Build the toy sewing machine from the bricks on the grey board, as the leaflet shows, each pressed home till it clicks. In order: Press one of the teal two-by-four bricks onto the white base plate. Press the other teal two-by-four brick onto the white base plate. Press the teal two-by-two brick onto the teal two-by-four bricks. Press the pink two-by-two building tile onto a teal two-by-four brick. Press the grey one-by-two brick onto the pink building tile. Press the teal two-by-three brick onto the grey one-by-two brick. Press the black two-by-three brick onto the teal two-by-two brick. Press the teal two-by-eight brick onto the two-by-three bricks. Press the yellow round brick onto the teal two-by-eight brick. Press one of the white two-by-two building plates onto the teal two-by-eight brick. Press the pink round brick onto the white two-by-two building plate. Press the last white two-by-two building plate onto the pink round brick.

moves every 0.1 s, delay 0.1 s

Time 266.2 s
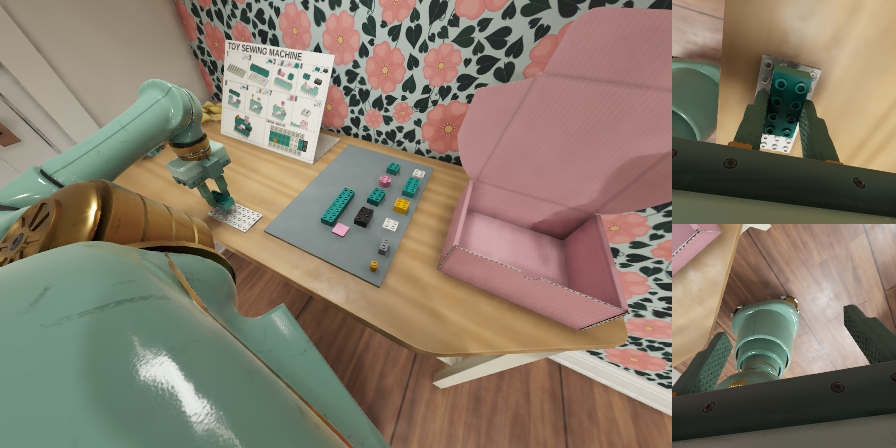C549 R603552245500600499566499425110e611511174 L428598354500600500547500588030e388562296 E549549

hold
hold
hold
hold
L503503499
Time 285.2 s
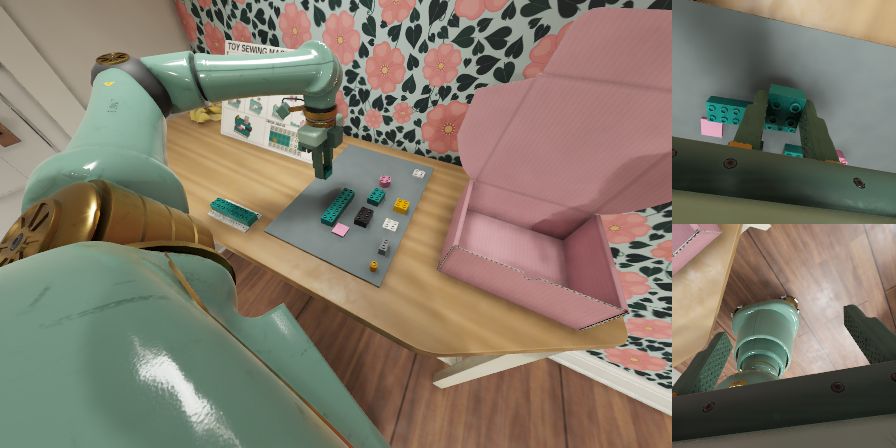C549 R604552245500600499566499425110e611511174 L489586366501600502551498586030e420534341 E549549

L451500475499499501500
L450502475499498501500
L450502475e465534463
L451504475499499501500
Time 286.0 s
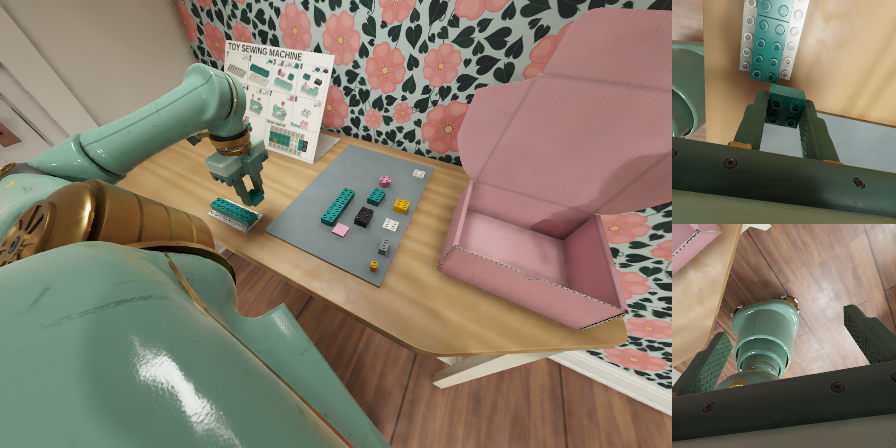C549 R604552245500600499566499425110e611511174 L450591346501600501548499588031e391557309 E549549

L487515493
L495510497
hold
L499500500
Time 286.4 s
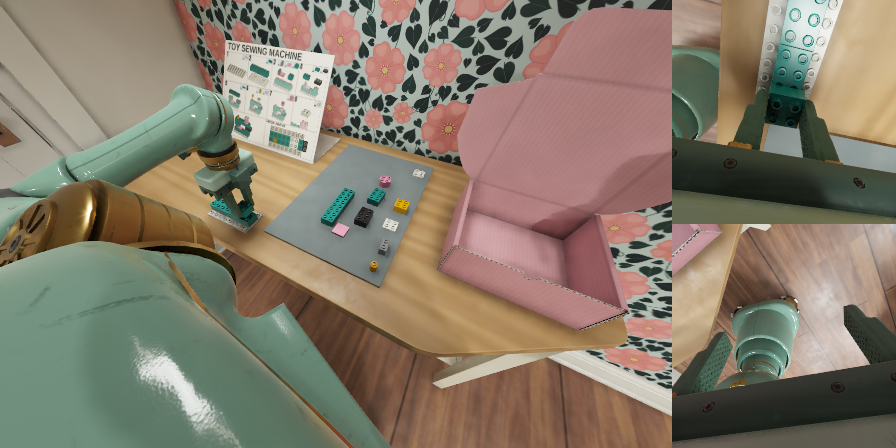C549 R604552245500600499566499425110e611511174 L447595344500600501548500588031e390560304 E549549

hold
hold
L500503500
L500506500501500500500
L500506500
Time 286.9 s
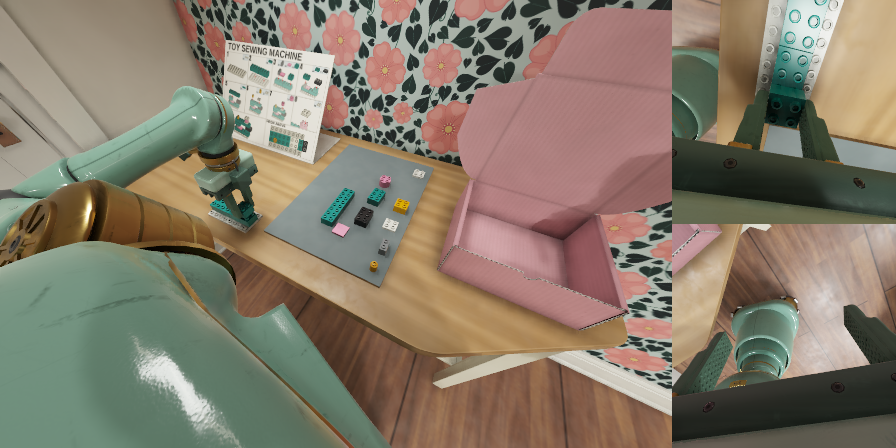C549 R604552245500600499566499425110e611511174 L447597345500600501548499588031e390561303 E549549

L500505500
L500506500
L500508500
L500508500
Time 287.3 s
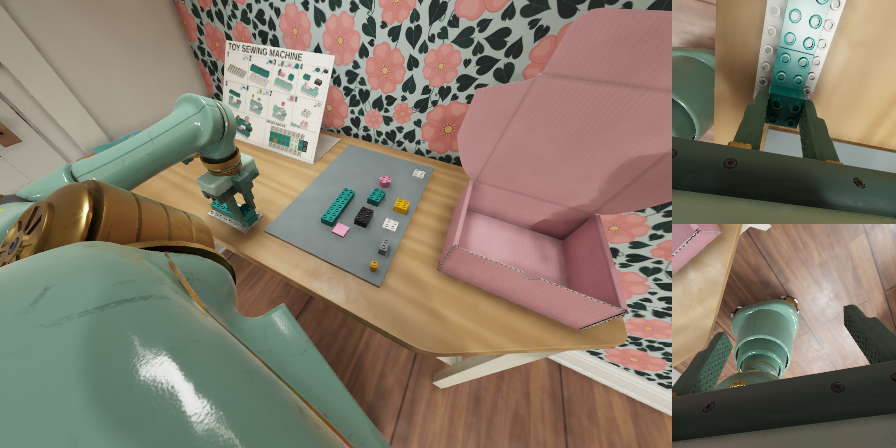C549 R604552245500600499566499425110e611511175 L447599345500600502548499588031e390562303 E549549

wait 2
L500503500
L500501500500500500510
hold
L500500500500500500510
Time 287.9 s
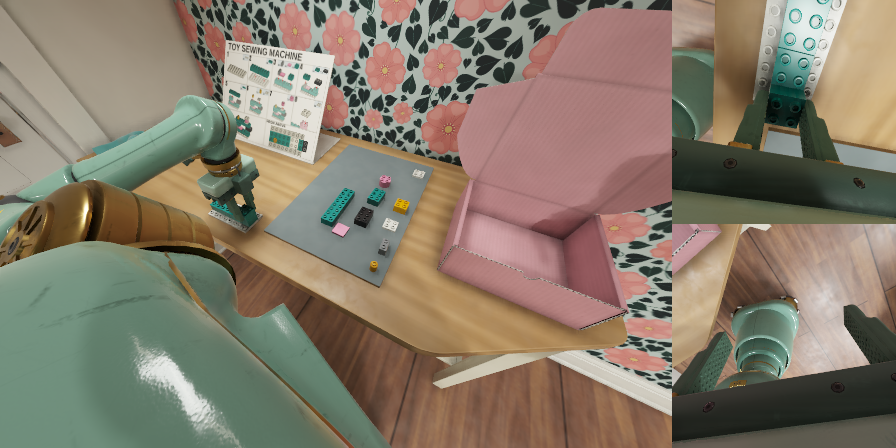C549 R604552245500600499566499425110e611511174 L447599345500600501548499588041e390562303 E549549

hold
L499497499500500500513
L500487499
L504475499e500482511
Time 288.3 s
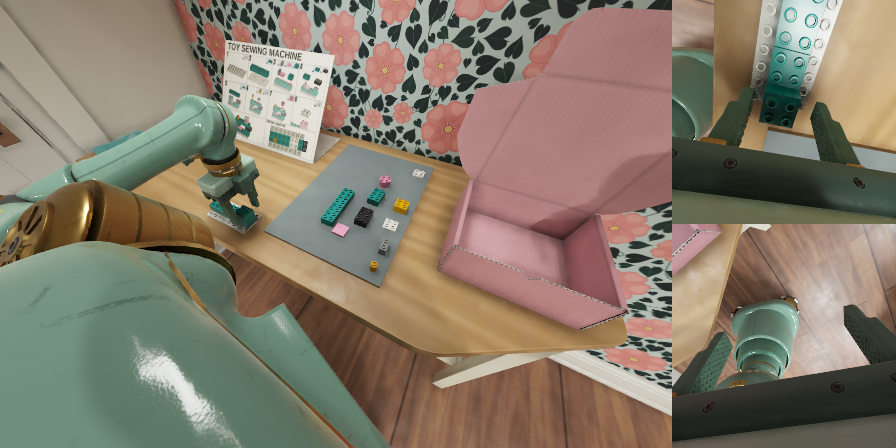C549 R604552245500600499566499425110e611511174 L447598345500600501547499588057e390560303 E549549

L520471497e506477525
L537474494499501500500e515473539
L548482492e523472546
L553491491499501500500e529475547
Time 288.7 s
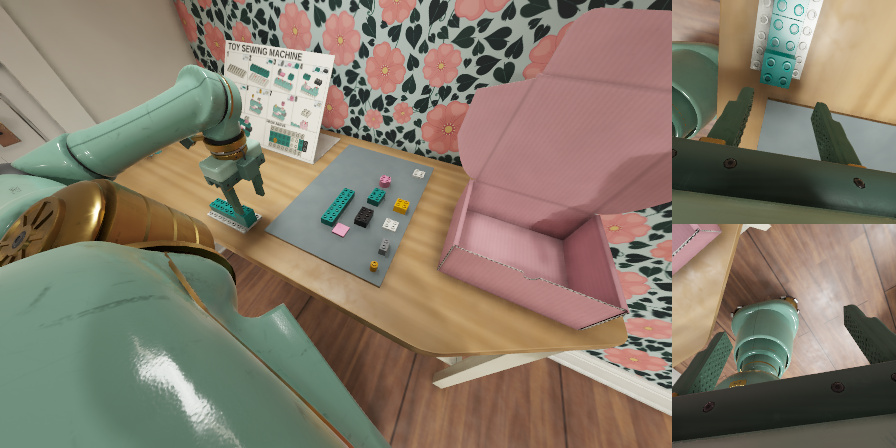C549 R603552245500600499566499425110e611511174 L455587343500600501548499588057e393552312 E549549

L555498491
L555500491500502499500
L555503491
L555505491499501499500
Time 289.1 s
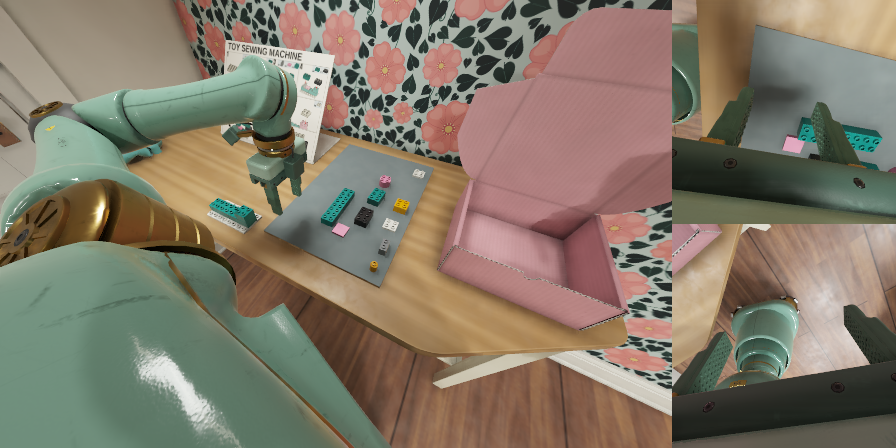C549 R603552245500600499566499425110e611511174 L481586339499600501550500587057e412538336 E549549

L549508492
L540510493500501499500
L527512495500501499500
L516513498
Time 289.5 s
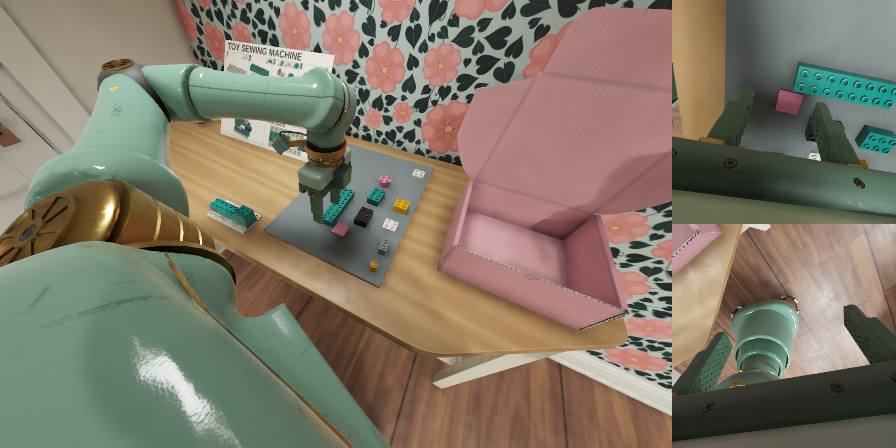C549 R603552245500600499566499425110e611510174 L500589336499600500551500586057e430533346 E549549

L507509499
hold
hold
hold
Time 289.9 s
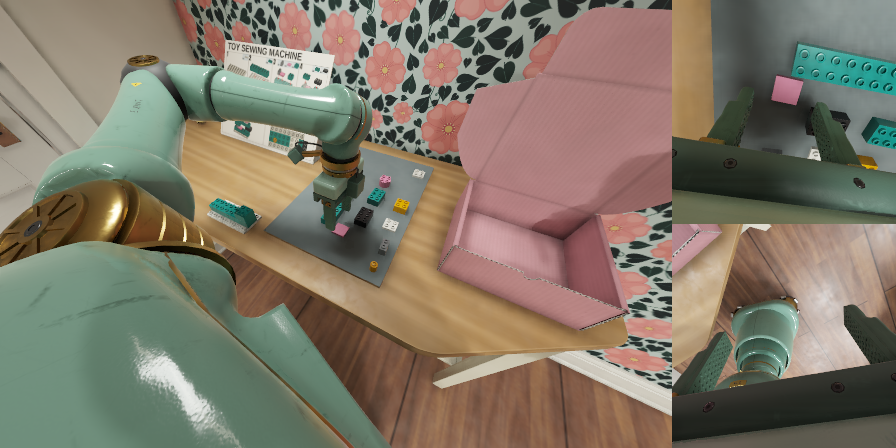C549 R603552245500600499566499425110e611511174 L503592336500600500551500586057e432533347 E549549

L502518501500500499488e502502501
L505533502501500499500
L503528501501500499500
L501515500
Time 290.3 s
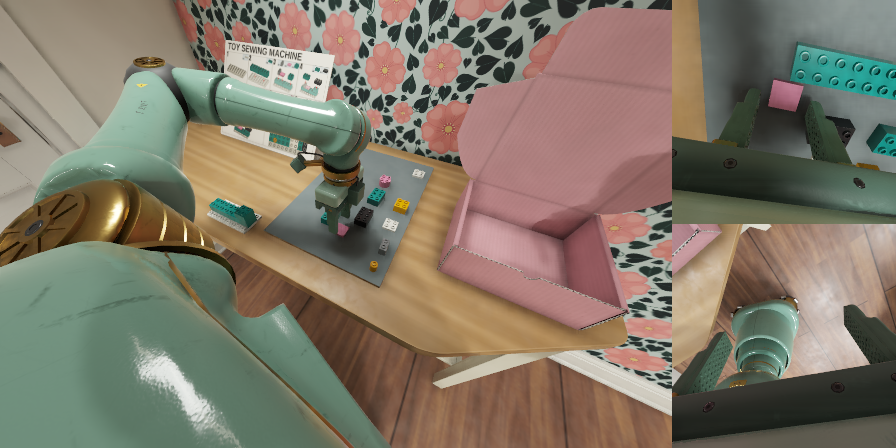C549 R603552245500600499566499425110e611511174 L505601336500600501551499586045e434535348 E549549

L499506499
L499502499
hold
L500500500
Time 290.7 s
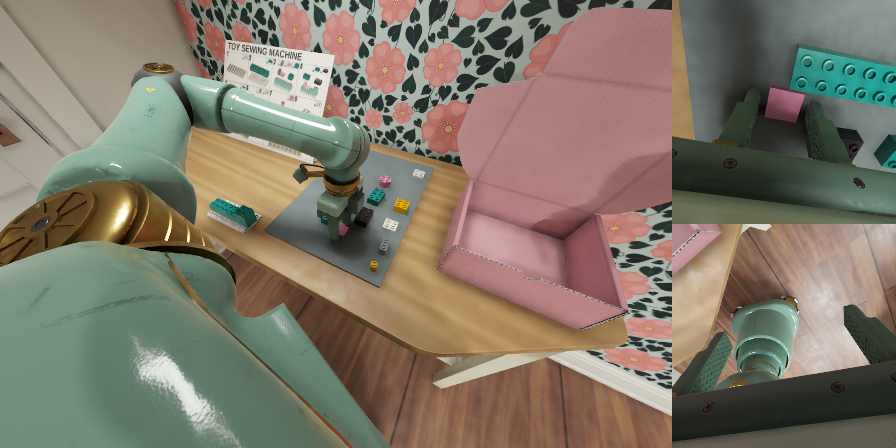C549 R603552245500600499566499425110e611511174 L505603336501600501551499586045e434536348 E549549

L500500500500500500474
hold
hold
hold
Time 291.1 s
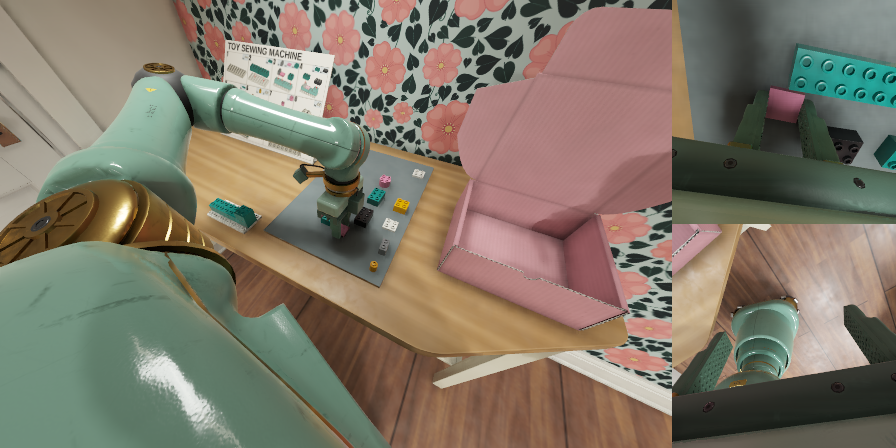C549 R603552245500600499566499425110e611511174 L505604336501600501551499586031e434536348 E549549

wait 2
L499487500
L497473501
L487463505
L474461511
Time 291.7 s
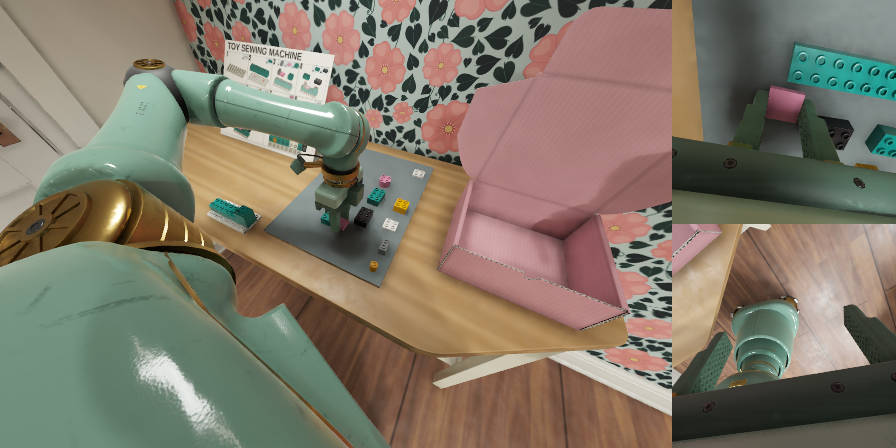C549 R603552245500600499566499425110e611511174 L502594337501600501551498586031e430534346 E549549

L461470517500499501500
L452483521
L448493521500499501500
L447498520
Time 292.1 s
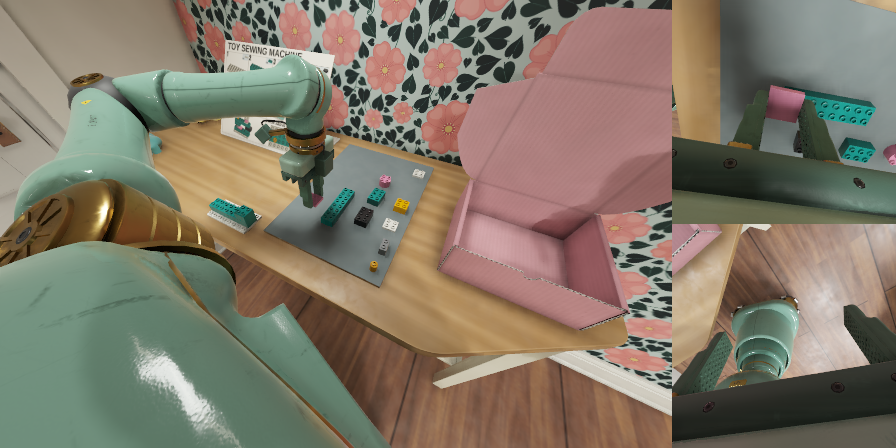C549 R603552245500600499566499425110e611511174 L484585345502600501550499587031e411539336 E549549

L445499517500499501500
L444500513e466523462
L443500509500499501500e469523460
L443500506500499501500e474519460
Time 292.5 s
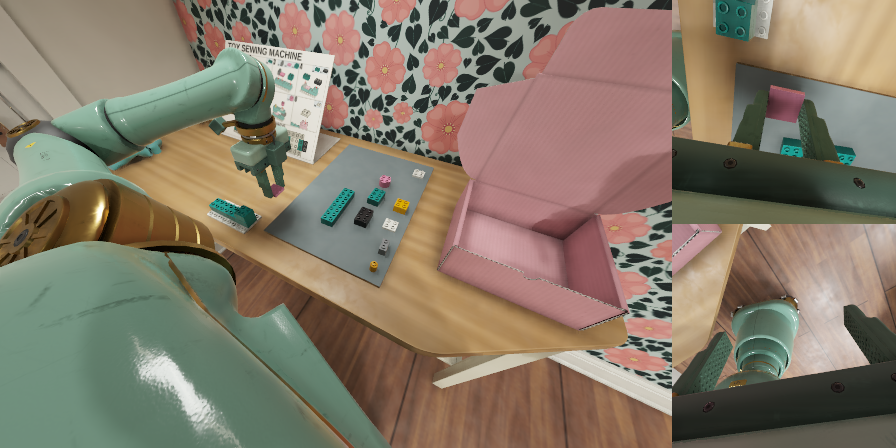C549 R604552245500600499566499425110e611511174 L460585351502600501549499587031e397549320 E549549

L442502503e476512458
L444505502500499501500e478503459
L452513501
L465520501500499501500
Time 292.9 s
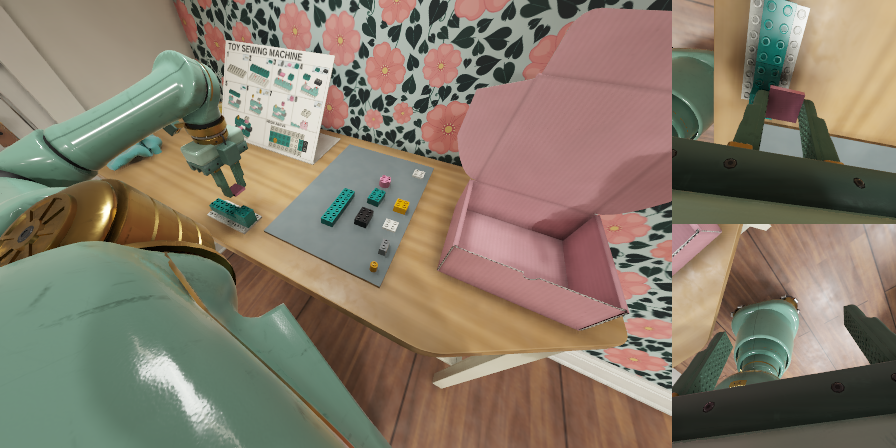C549 R604552245500600499566499425110e612511174 L438588352502600500548499588031e388553303 E549549

L481523500
L493520500
L498512500
hold
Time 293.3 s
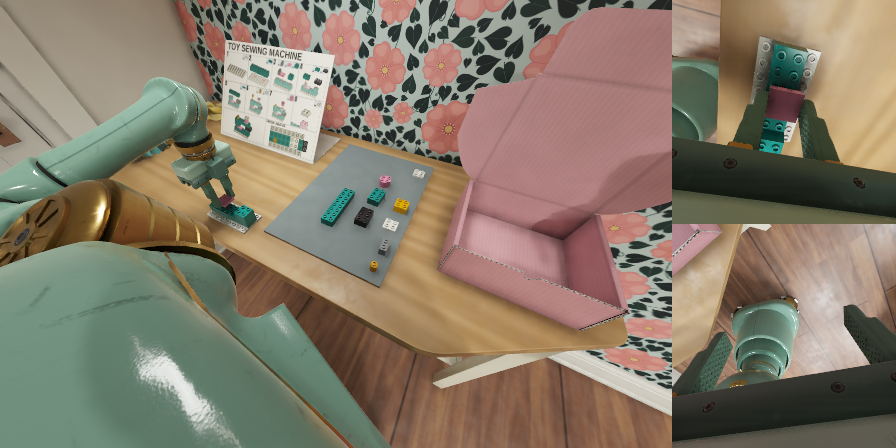C549 R603552245500600499566499425110e611511174 L433596352501600500548500588031e387558298 E549549

L500500499
hold
hold
L500502498
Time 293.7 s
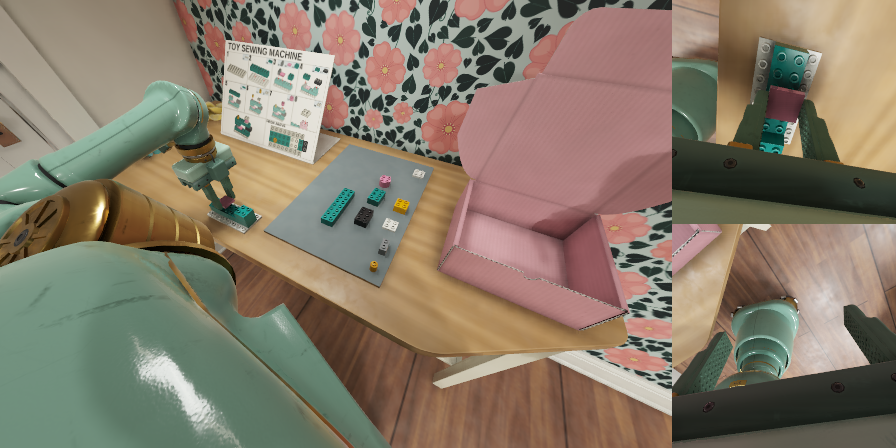C549 R603552245500600499566499425110e611511174 L433596352501600500548499588031e387558298 E549549

L499505497500501500500e501507497
L499505497
hold
L500502500
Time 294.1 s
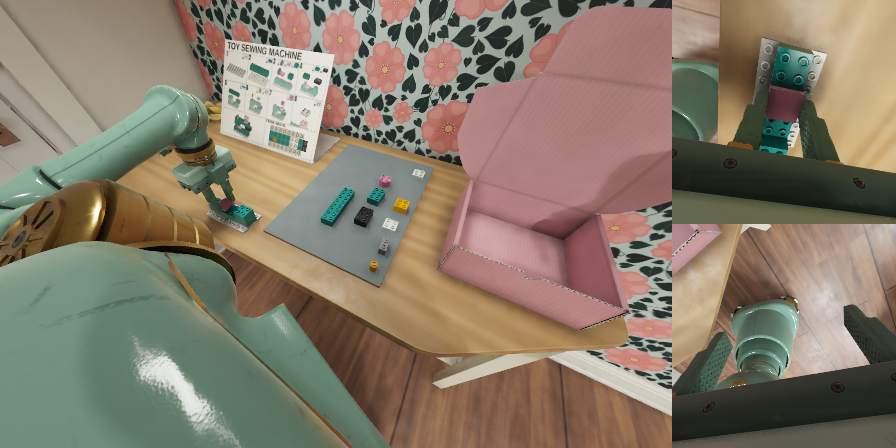C549 R603552245500600499566499425110e611510174 L432598351501600500548499588031e387560297 E549549

L500504500
L500507500
L500509500
L500508500
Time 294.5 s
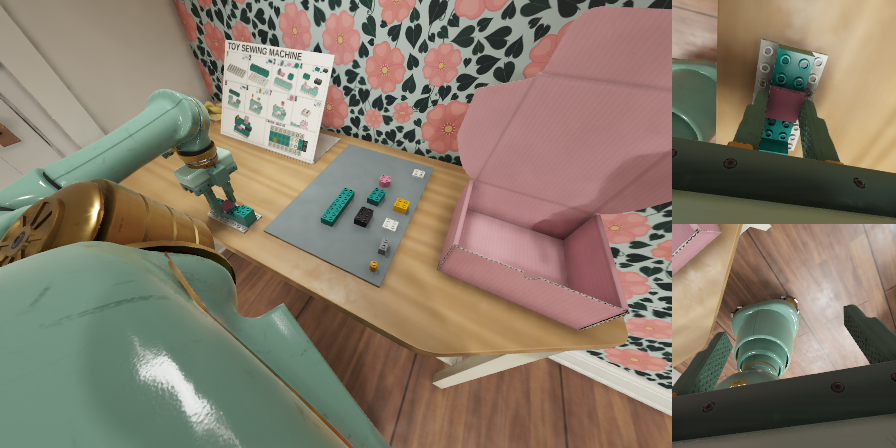C549 R603552245500600499566499425110e611510174 L432599352500600501548499588031e387560297 E549549

hold
hold
L500504499
L500502499500500500510
L500501500
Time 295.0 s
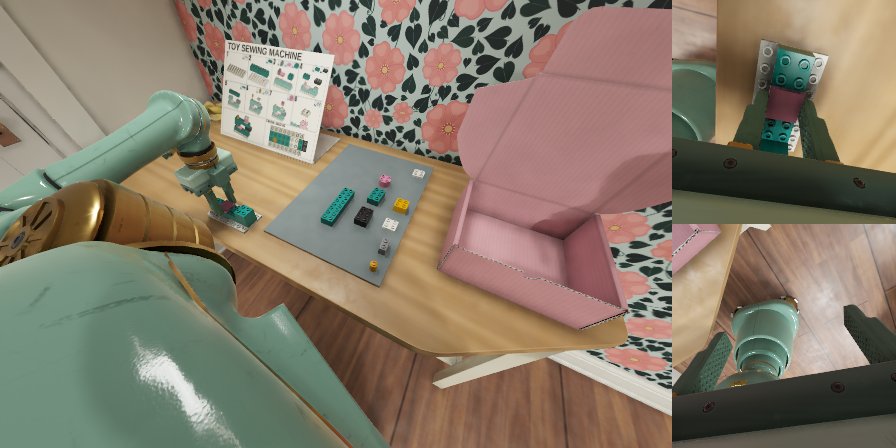C549 R603552245500600499566499425110e611510174 L433599351500600501548499588032e387560296 E549549

L500500500500500500513
hold
L499496499500500500513
L499487500e499492503
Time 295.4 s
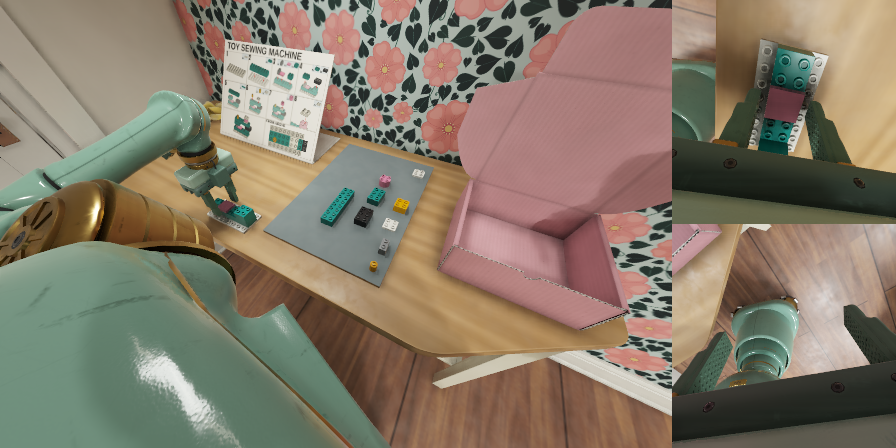C549 R603552245500600499566499425110e611510174 L432599351501600500548499588058e387560296 E549549

L503476500e498485507
L518469500e501477519
L533470499e505473530
L545479500499499500500e513475537
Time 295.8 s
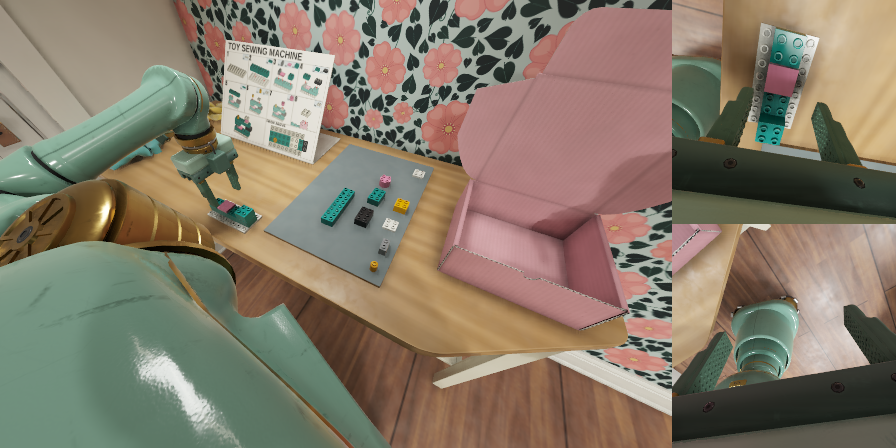C549 R604552245500600499566499425110e612511174 L438589352500600501548499588058e387555300 E549549

L552490500e519481542
L555496499500499500500e524484544
L555499498500499500500e528485543
L555500495e532485541
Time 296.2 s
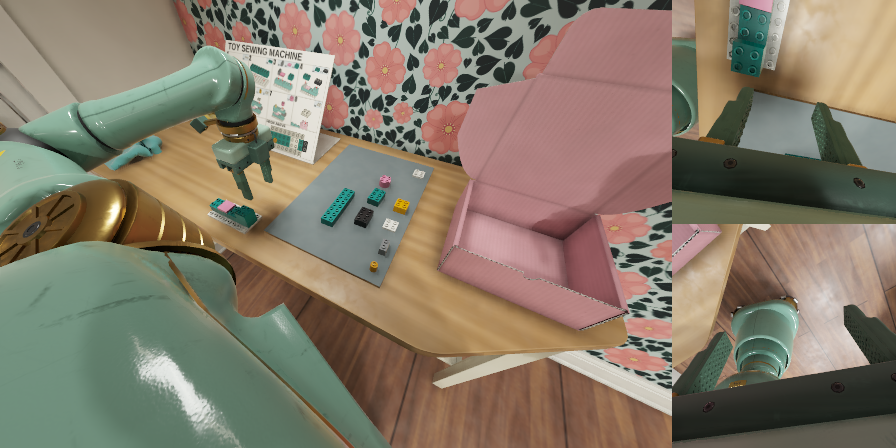C549 R604552245500600499566499425110e611511174 L460585351500600500547500588058e395546317 E549549

L554501493500499499500
L554501489
L553500486500499499500
L552500482500499499500
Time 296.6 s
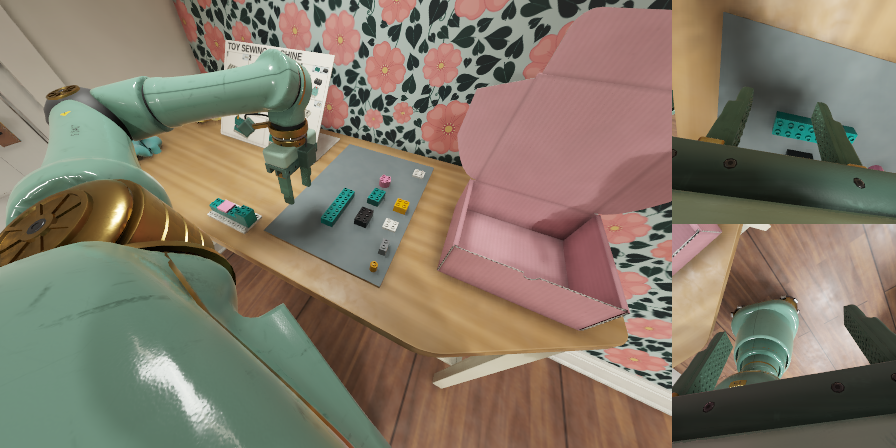C549 R603552245500600499566499425110e611510174 L483585348500600500546500589058e410539334 E549549

L551500478
L549500475500499499500e549487523
L547501472
L546502471500499500500
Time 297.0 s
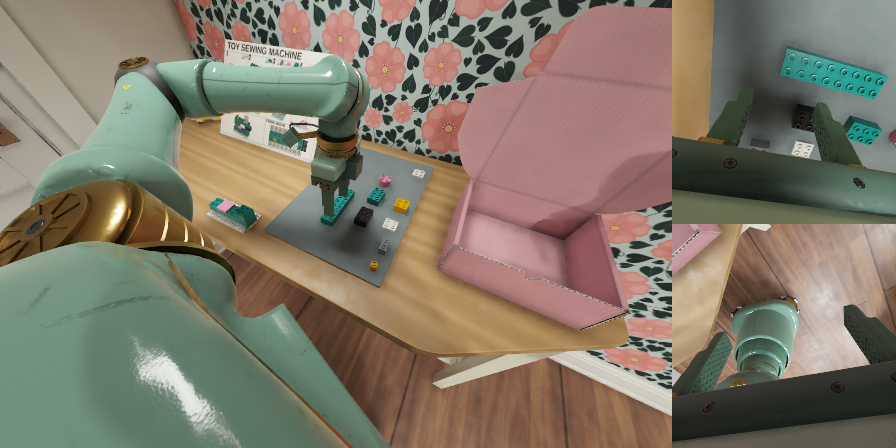C549 R603551244500600499566499425110e611510174 L507585336500600500544500590058e436531348 E549549

L545503471500499500500
L540506473500499499500
L533509478
L523512485
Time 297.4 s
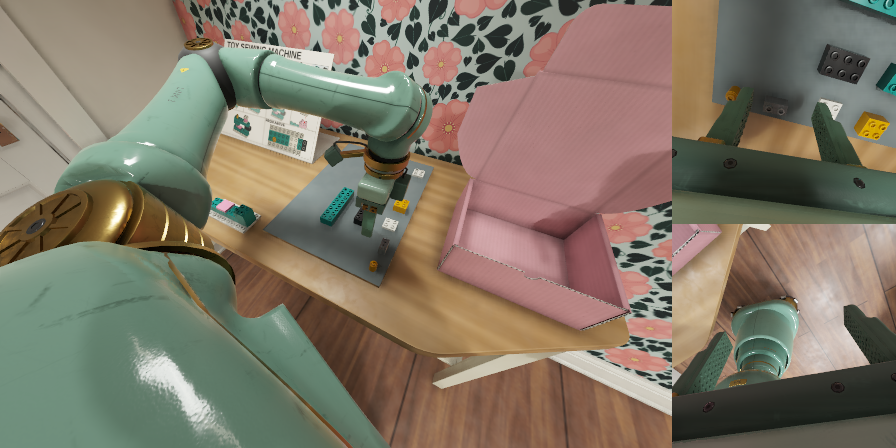C549 R603551244500600499566499425110e611510174 L522587326499600500543500590058e453529351 E549549

L513513491
L506508497500499499500
hold
hold
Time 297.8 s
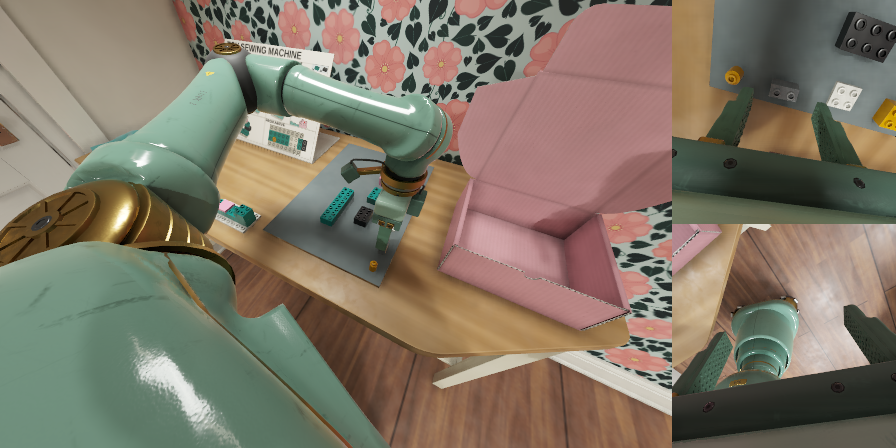C549 R603551244500600499566499425110e611510174 L528591322500600500543500591058e462530351 E549549

L499500500
L499502500500500500488
L500510499501501500500
L501519499501501499500
L500521499
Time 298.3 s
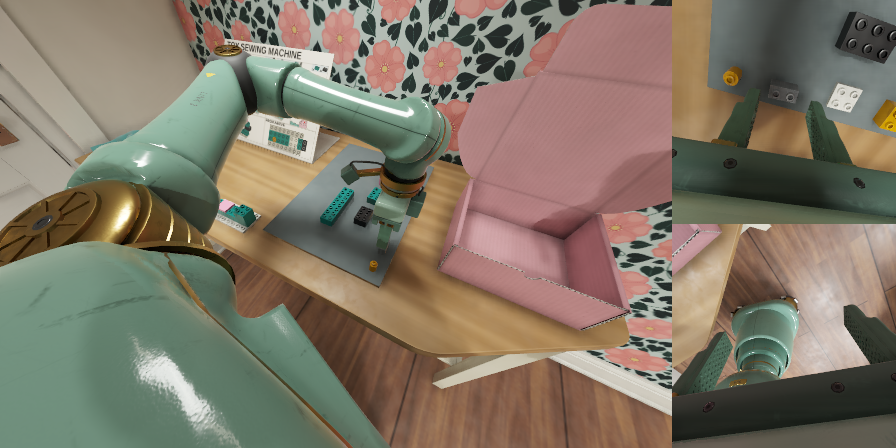C549 R603551244500600499566499425110e611510174 L528594322500600501543499590046e462533352 E549549

L499517500
L499510500
L500504499
L500501499
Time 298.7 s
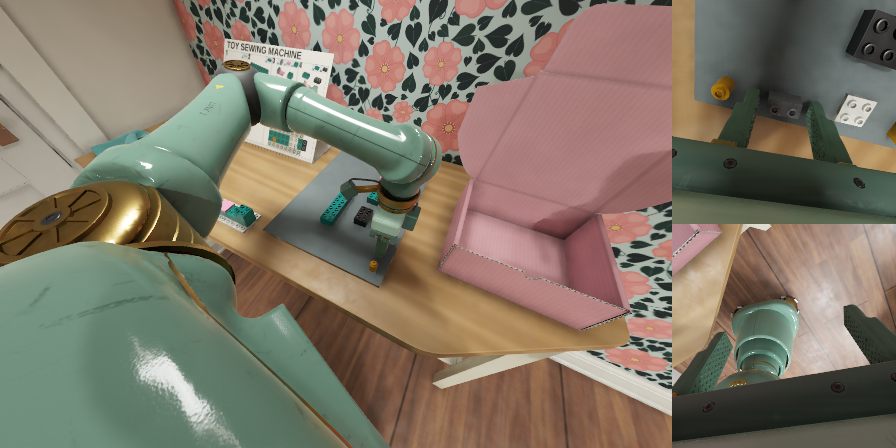C549 R603551244500600499566499425110e611510174 L528601322501600501543499590046e462536352 E549549

hold
hold
L500499500500501500474
hold
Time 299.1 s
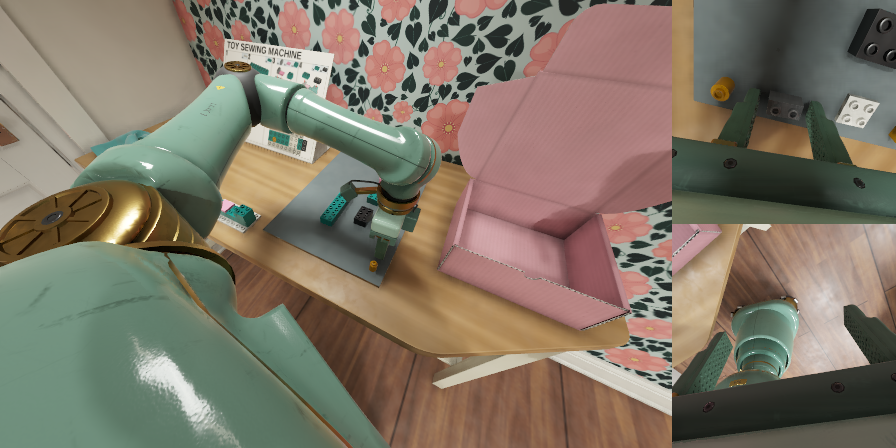C549 R603551244500600499566499425110e611510174 L528601322501600501544499590042e462536352 E549549

hold
hold
L499500500
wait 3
L499487500
